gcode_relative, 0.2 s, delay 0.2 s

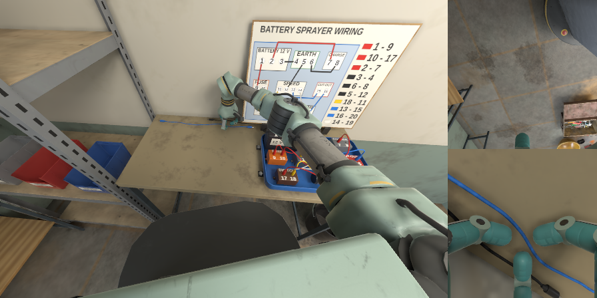R 686 -133 8, 13 -3 -99, 1 100 -3, 23, tips 0 -19 133, 17 10 133, -16 10 132. L 220 384 325, 0 0 -100, 0 -100 0, 142, tips 0 82 147, 71 -41 147, -71 -41 147. Base. Head -10 50. Camera 101 -11 530, 63 -11 -77, -17 -99 0

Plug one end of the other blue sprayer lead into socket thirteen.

T1 G91 G1 X0.3 Y0.0 Z-0.6 A0.0 B0.0 C0.0 S21.3
T1 M100 (thumb) 0.0 2.0 0.0
T1 M100 (index) -2.0 -1.0 -0.1
T1 M100 (middle) 1.4 -1.0 0.0
